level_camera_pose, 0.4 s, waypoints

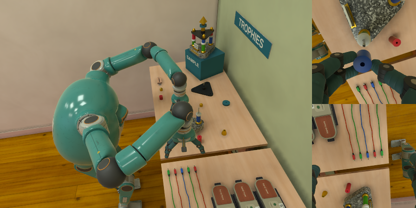R 31 748 528, 0 100 1, -100 0 1, 126, tips 0 -75 146, 12 74 147, -12 74 147. L 40 841 842, 0 100 0, 95 0 -32, 16, tips 0 17 145, 12 -18 147, -12 -15 145. Base. Camera 1056, -8 66 74, 99 11 0
R508687382500600501400500501126t500500500i500500500m500500500 L510710460500600500595500468016t500500500i500500500m500500500 B500500500

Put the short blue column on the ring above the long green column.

L511711462499600502595502468002t500489495i500513496m500506498
